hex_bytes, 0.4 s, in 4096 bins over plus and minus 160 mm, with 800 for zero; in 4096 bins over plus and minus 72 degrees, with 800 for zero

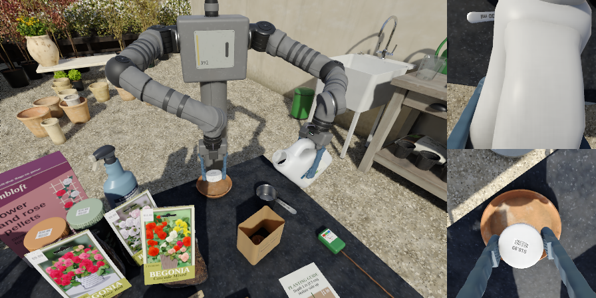R -40 592 631, 0 100 0, 100 0 8, 60. L 288 537 621, -22 97 -11, -47 0 89, 89. Camera 658, 0 59 81, 100 0 0

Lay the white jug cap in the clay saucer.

8008008008008008009898008008008008008005B0
